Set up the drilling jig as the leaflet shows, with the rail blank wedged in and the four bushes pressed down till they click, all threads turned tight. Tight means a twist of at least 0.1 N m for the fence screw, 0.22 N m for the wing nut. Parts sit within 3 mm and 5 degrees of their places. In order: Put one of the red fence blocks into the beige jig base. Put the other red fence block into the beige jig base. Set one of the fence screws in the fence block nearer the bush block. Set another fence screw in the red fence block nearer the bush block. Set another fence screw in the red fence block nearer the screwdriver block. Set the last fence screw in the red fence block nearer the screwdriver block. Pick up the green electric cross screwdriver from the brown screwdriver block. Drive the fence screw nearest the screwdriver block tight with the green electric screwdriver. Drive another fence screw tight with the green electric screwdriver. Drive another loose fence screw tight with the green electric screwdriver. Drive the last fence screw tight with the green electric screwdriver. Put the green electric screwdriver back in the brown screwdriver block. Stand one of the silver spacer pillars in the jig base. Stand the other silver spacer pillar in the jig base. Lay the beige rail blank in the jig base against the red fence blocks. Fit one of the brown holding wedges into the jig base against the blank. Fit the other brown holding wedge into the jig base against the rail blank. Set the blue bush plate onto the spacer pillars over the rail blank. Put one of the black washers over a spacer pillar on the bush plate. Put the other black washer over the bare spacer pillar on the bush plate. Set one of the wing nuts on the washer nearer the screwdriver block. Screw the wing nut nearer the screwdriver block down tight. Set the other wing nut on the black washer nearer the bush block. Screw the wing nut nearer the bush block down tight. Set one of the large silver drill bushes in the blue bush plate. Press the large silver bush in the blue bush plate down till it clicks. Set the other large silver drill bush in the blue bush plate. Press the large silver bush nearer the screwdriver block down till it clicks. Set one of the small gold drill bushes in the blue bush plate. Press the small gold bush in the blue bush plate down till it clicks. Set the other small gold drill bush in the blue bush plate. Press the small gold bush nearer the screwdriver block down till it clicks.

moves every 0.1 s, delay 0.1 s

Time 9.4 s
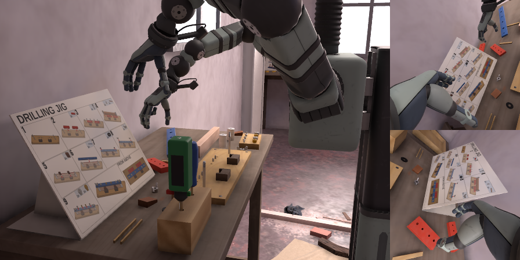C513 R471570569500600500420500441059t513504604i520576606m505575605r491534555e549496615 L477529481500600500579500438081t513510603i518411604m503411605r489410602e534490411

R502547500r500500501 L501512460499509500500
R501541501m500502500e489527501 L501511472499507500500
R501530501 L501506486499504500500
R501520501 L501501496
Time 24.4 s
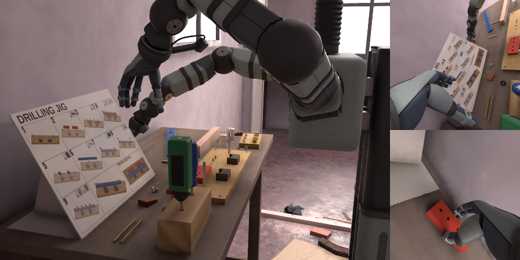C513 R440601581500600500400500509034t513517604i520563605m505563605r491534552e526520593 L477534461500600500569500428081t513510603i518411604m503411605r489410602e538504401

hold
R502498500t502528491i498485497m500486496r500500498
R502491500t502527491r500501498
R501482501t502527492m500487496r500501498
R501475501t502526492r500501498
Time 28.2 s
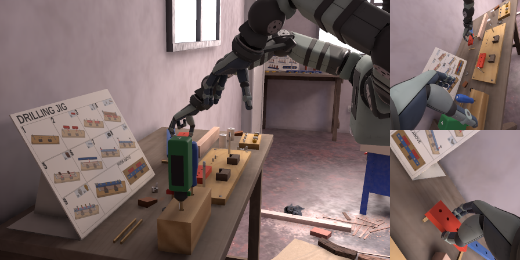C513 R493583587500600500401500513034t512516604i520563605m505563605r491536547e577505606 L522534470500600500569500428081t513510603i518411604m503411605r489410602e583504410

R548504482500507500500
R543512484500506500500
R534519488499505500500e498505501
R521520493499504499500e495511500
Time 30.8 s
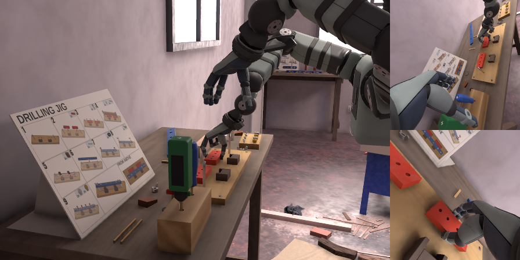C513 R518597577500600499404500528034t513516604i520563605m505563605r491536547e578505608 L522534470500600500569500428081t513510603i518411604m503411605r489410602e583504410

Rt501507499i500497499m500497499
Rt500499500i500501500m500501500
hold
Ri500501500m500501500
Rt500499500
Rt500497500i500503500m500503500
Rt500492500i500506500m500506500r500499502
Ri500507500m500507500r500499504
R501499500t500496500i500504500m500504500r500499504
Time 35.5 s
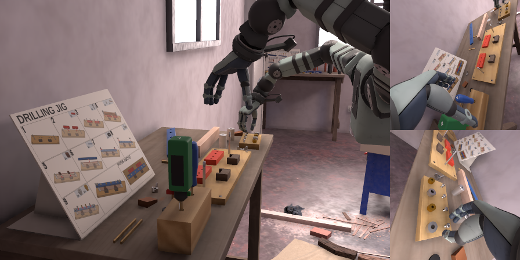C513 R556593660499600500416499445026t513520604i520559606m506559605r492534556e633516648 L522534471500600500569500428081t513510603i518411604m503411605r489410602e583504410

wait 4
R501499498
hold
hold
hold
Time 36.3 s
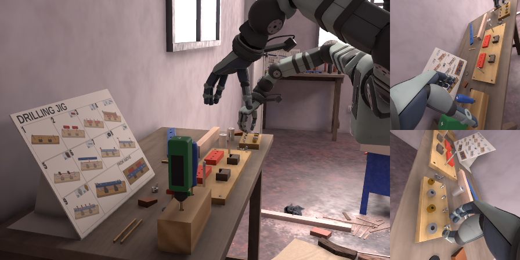C513 R556593659499600500416499445026t513520604i520559606m506559605r492534556e633516649 L522534471500600500569500428081t513510603i518411604m503411605r489410602e583504410

R499502500t500504500i500495500m500496500
R498505500t500505500i500494500m500495500
R499506500t500505500i500493500m500495500
R500505499t500505500i500493500m500495500
R500503499t500504500i500494500m500495500
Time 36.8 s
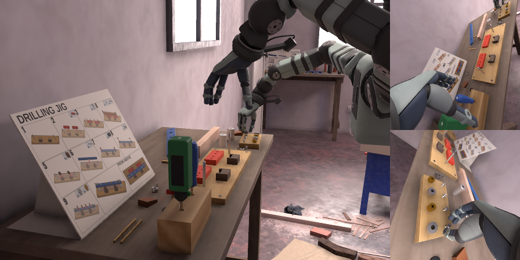C513 R555595660499600500416499445017t513524604i520553606m506555605r492534556e632516648 L522534471500600500569500428081t513510603i518411604m503411605r489410602e583504410

Rt500504500m500495500
Rt500504500m500495500
Rt500502499i500498499m500499499
Rt500502499i500497499m500499499r500500499
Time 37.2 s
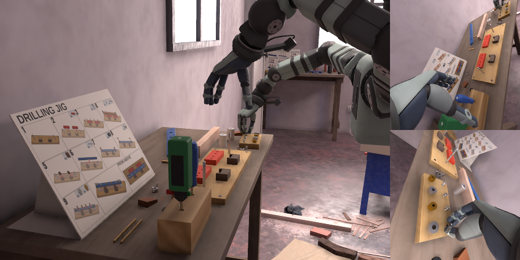C513 R555596660499600500416499445007t513529605i520547606m506549605r492534556e631517648 L522534471500600500569500428081t513510603i518411604m503411605r489410602e583504410

Ri500496499r500500498
Ri500497500
hold
Rt500502500i500499500
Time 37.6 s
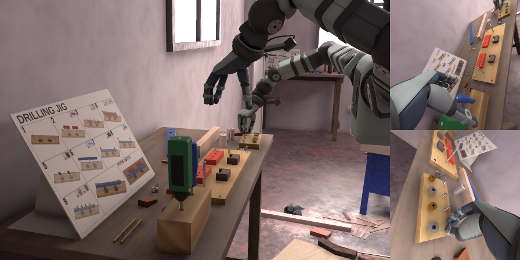C513 R555596660499600500416499445005t513529604i520545605m506549605r492534554e631517648 L522534471500600500569500428081t513510603i518411604m503411605r489410602e583504410

hold
hold
Rr500500499
R501497499
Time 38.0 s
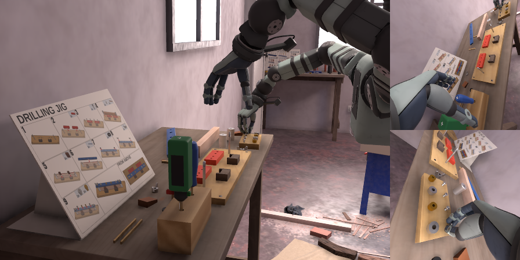C513 R555596660499600500416499445005t513529604i520545606m506549605r492534554e631517648 L522534471500600500569500428081t513510603i518411604m503411605r489410602e583504410

R501489499
R501481498
R498479490501501500500
R493481481501502500500e505497500
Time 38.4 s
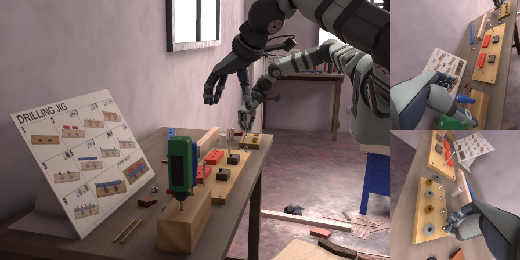C513 R555591659499600500416499445005t513529604i520545606m506549605r492534553e632515648 L522534471500600499569500428081t513510603i518411604m503411605r489410602e583504410

R488480472500503500500e501495499
R485480464499505500500e499492498
R483479459500505500500e495490497
R482480456500505500500e491489496
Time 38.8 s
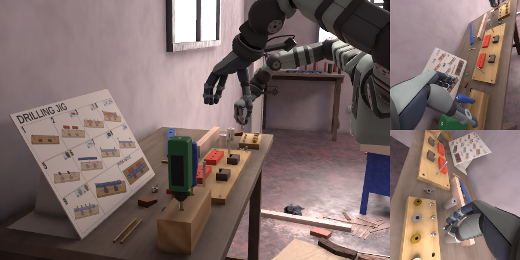C513 R549582646499600500413499450005t513529604i520545606m506549605r492534553e634512648 L522534471500600499569500428081t513510603i518411604m503411605r489410602e583504410

R481481455500505500500e487488495
R481483455500505500500
R481485455500505500500
R481487454499505501500
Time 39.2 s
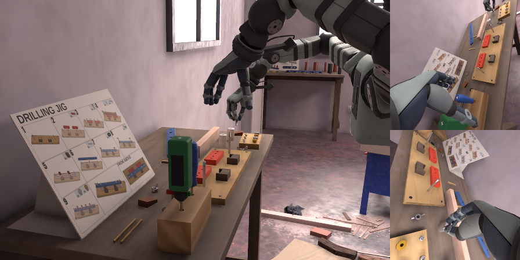C513 R540575627500600501410500457005t513529604i520545606m506549605r492534553e628507646 L522534470500600500569500428081t513510603i518411604m503411605r489410602e583504410

R481490454499505501500
R481493454500505500500
R481497453500505500500
R481501454500505500500
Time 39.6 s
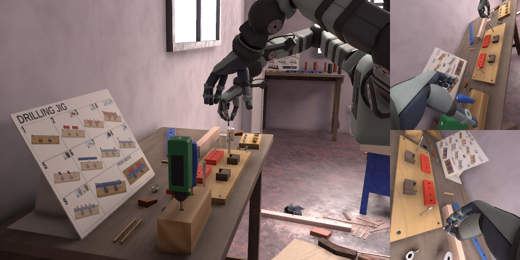C513 R531571607500600501407500464005t513529604i520545606m506549605r492534553e617500640 L522534470500600499569500428081t513510603i518411604m503411605r489410602e583504410

R482510456500505500500e463498479
R484519461500505501500
R489526472499505501500
R494529484499504501500
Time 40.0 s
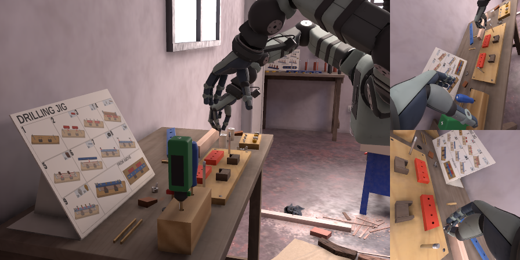C513 R522577589499600501404500471005t513529604i520545606m506549605r492534553e601498631 L522534470500600500569500428081t513510603i518411604m503411605r489410602e583504410

R498525493500503500500
R501519498
R502509500
R502503501
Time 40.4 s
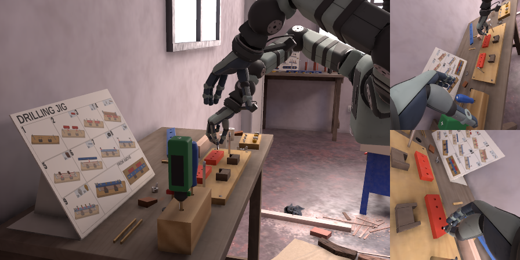C513 R521587586500600500403500475005t513529604i520545606m506549605r492534553e594503628 L522534470500600500569500428081t513510603i518411604m503411605r489410602e583504410

R501499501500500501500
hold
hold
hold
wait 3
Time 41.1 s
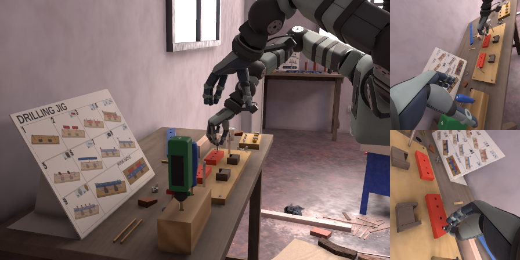C513 R521587586499600501403499475005t513529604i520545606m506549605r492534553e594503628 L522534470500600500569500428081t513510603i518411604m503411605r489410602e583504410

R501500502
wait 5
R501500500
hold
hold
hold
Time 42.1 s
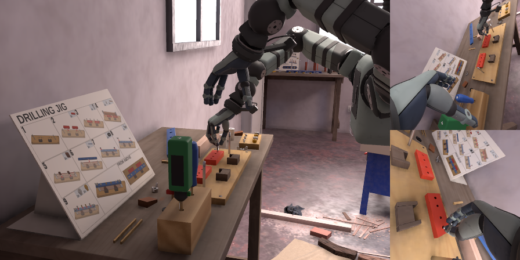C513 R521588586499600501403499475005t513529604i520545606m506549605r492534553e594504628 L522534470500600500569500428081t513510603i518411604m503411605r489410602e583504410

hold
R500499500
R500499499
hold
R501499500
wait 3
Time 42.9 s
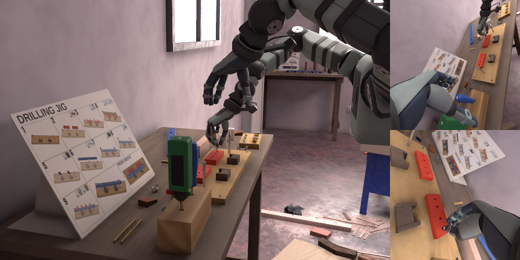C513 R521587586499600501403499475005t513529604i520545606m506549605r492534553e594503628 L522534470500600500569500428081t513510603i518411604m503411605r489410602e583504410

hold
R502500500
R502501500
R501502501
R501502501
R501502500
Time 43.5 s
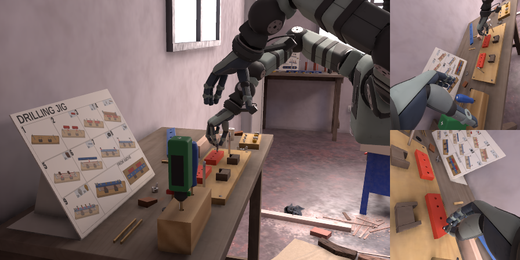C513 R521588586499600501403499475005t513529604i520545606m506549605r492534553e594504628 L522534470500600500569500428081t513510603i518411604m503411605r489410602e583504410

R502503500
R501503500
R501503500
hold
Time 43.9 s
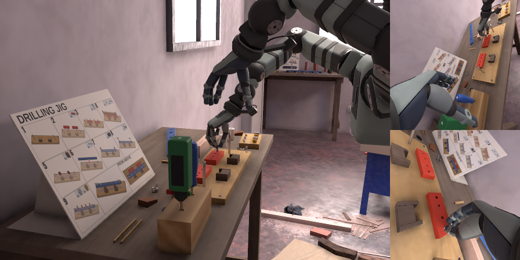C513 R521589586499600501403499475005t513529604i520545606m506549605r492534553e593504628 L522534470500600500569500428081t513510603i518411604m503411605r489410602e583504410

hold
hold
R502501501t501501500
R501503501t500501500i500499500m500499500
R501503501t500499500i500501500m500501500
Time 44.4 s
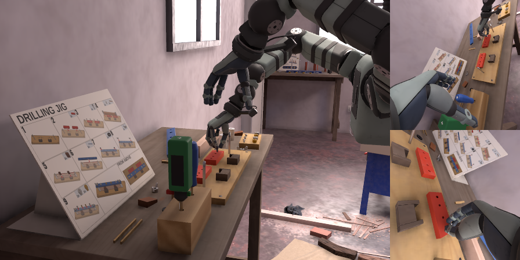C513 R521590586499600500403499475005t513529605i520545606m506549605r492534553e593505628 L522534470500600500569500428081t513510603i518411604m503411605r489410602e583504410

R501500500
R501493500t500498500i500502500m500502500
R501486500i500502500m500502500
R502484501t500495500i500507500m500505500r500500501
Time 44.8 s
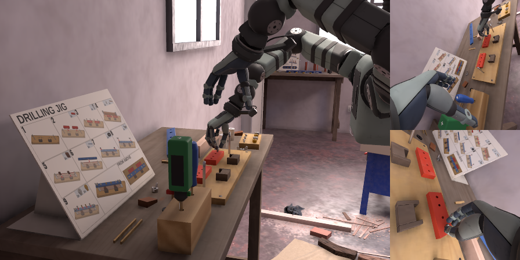C513 R521589586499600501403499475008t513528605i520546606m506550605r492534553e593505628 L522534470500600500569500428081t513510603i518411604m503411605r489410602e583504410

R502487500t500494500i500510500m500507500r500500502
R501492501t500496500m500505500
hold
Rr500500501
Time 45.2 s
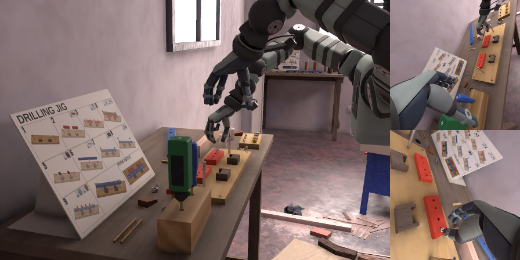C513 R521585586499600501403499475021t513523605i520555606m506557605r492534555e595502628 L522534470500600500569500428081t513510603i518411604m503411605r489410602e583504410

hold
R501497500t500499500i499501500
R502487502500499500500t500497500i499503500m500503501
R504475506500497500500e511492505
R508469515500496500500m500502500
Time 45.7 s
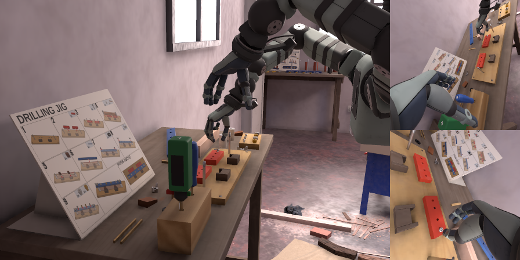C513 R521583586499600501403499474023t513522605i520557606m506557605r492534555e596500628 L522534470500600500569500428081t513510603i518411604m503411605r489410602e583504410

R513470525500495500500
R518478536500495500500
R522489544500495500500
R524499548499494500500
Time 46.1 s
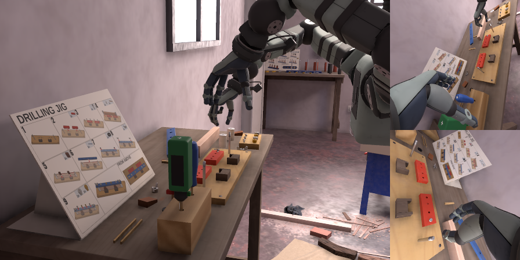C513 R526571596499600501405499468027t513520605i520559606m506559605r492534555e607497634 L522534470500600500569500428081t513510603i518411604m503411605r489410602e583504410

R524506548500494499500
R523511547500494499500e529520518
R523514545500494500500e526520515
R523517545500494500500e524518512
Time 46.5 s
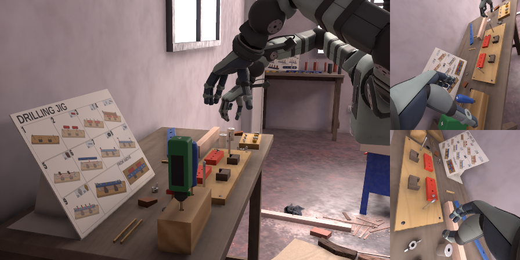C513 R536573616499600500409500459027t513520605i520559606m506559605r492534555e622503643 L522534470500600500569500428081t513510603i518411604m503411605r489410602e583504410

R522518544500495500500
R522521543500495500500
R521522541501494500500
R519522536501495499500
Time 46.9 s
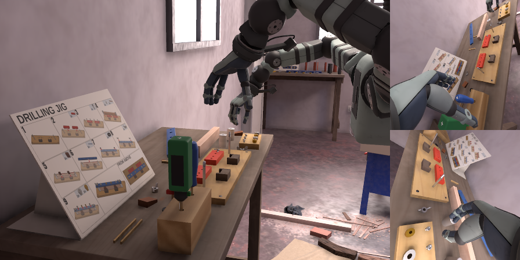C513 R546581635499600499412499452027t513520605i520559606m506559605r492534555e632511647 L522534470500600500569500428081t513510603i518411604m503411605r489410602e583504410

R516521530500496499500
R511518521500497500500
R507514512501498500500
R503507504
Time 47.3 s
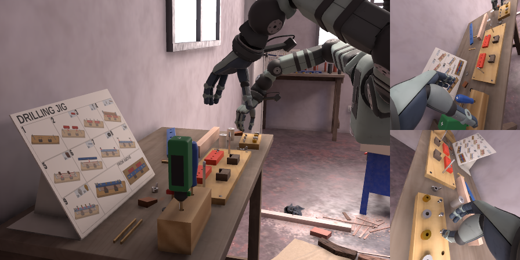C513 R552590649500600499416500446027t513520605i520559606m506559605r492534555e634515648 L522534471500600500569500428081t513510603i518411604m503411605r489410602e583504410

hold
hold
hold
hold
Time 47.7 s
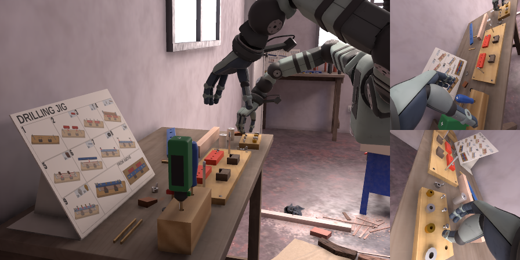C513 R553592650500600500416500445027t513520605i520559606m506559605r492534555e633515648 L522534470500600500569500428081t513510603i518411604m503411605r489410602e583504410

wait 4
R501499499
hold
hold
R501503500499499501500t500503500i500497500m500498500
R501507500t500506500i500494500m500495500
R501508500i500494500
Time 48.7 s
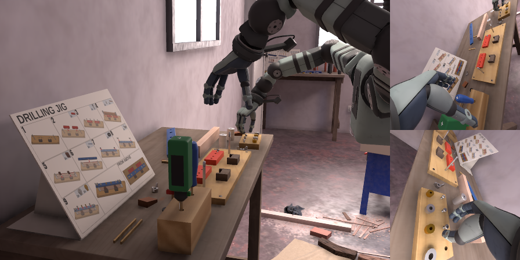C513 R553592650500600500416500445027t513520605i520559606m506559605r492534555e633515649 L522534471500600500569500428081t513510603i518411604m503411605r489410602e583504410

R500506500t500505500i500494500m500495500
R500503499t500505500i500494500m500495500
Rt500504500i500494500m500495500
Rt500505500m500495500
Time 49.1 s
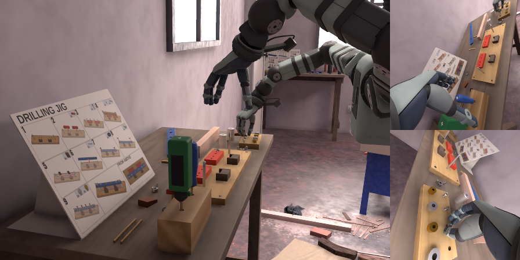C513 R553596650499600499417499445013t513527605i520551606m506553605r492534555e632516649 L522534471500600500569500428081t513510603i518411604m503411605r489410602e583504410

Rt500502499i500497499m500499499
Rt500502499i500498499m500499499r500500499
Rt500503499i500498499
Rm500498500r500500498
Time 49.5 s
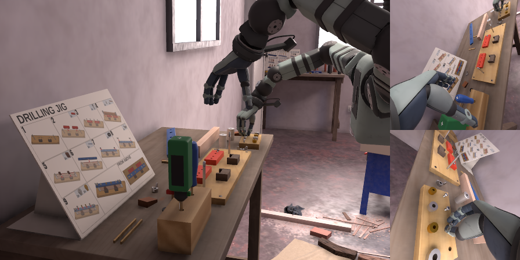C513 R553596650499600499417499445006t513530604i520547605m506550605r492534555e632516649 L522534471500600500569500428081t513510603i518411604m503411605r489410602e583504410

Rt500502500
hold
hold
hold
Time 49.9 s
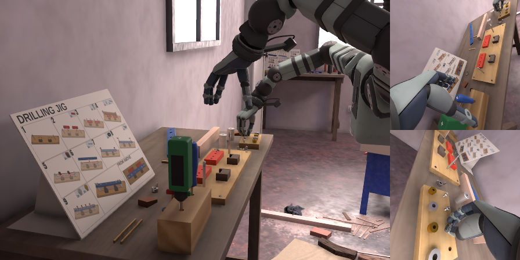C513 R553596650499600499417499445005t513530605i520546605m506549605r492534553e632516649 L522534471500600500569500428081t513510603i518411604m503411605r489410602e583504410

R501487499
R500476497
R496471487
R491472475
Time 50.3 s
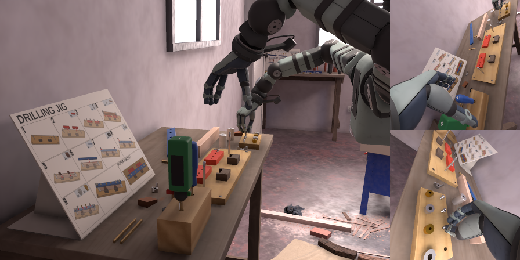C513 R552591649499600499417499445005t513530605i520546605m506549605r492534553e634515648 L522534471500600499569500428081t513510603i518411604m503411605r489410602e583504410

R485473465500501500500
R482476458e490489496
R480478454500501500500e484488494
R481481452500501500500e480486492
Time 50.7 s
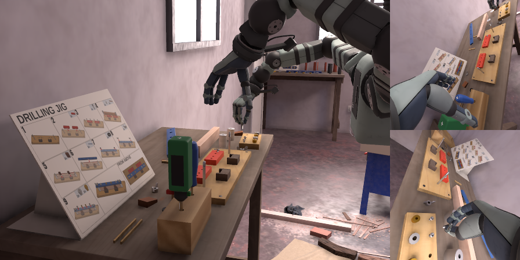C513 R547581638499600499416499446005t513530605i520546605m506549605r492534553e632510647 L522534471500600500569500428081t513510603i518411604m503411605r489410602e583504410

R480483451500501500500e476485490
R480485451500501500500
R480488451
R480490451500501500500
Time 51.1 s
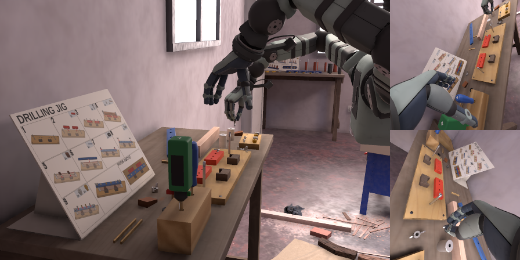C513 R537572615500600500415500447005t513530605i520546605m506549605r492534553e622503643 L522534470500600500569500428081t513510603i518411604m503411605r489410602e583504410

R480493451
R479496450499501501500
R479500450
R480504451500501501500e463499474
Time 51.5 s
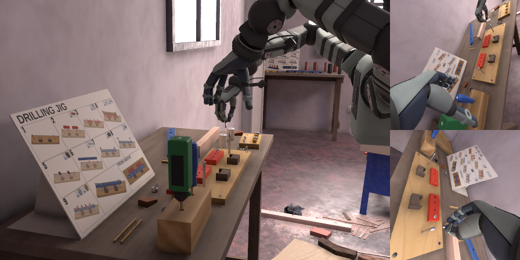C513 R528570596500600500415500448005t513530605i520546605m506549605r492534553e608497634 L522534470500600500569500428081t513510603i518411604m503411605r489410602e583504410

R481512454500502500500
R482520458
R486527467
R492532479500501501500
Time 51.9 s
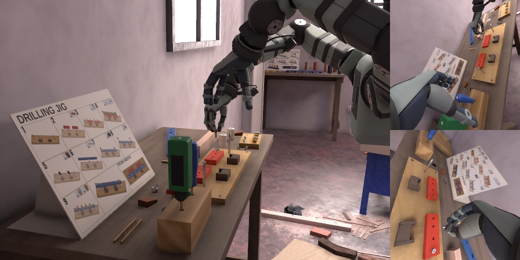C513 R518575573500600500413500450005t513530605i520546605m506549605r492534553e592498623 L522534470500600500569500428081t513510603i518411604m503411605r489410602e583504410

R497528490
R500520498
R502510501
hold
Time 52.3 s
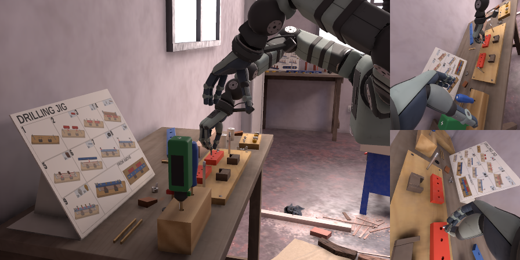C513 R515586567499600500413499451005t513530605i520546605m506549605r492534553e585504618 L522534470500600500569500428081t513510603i518411604m503411605r489410602e583504410

hold
R501499500
hold
hold
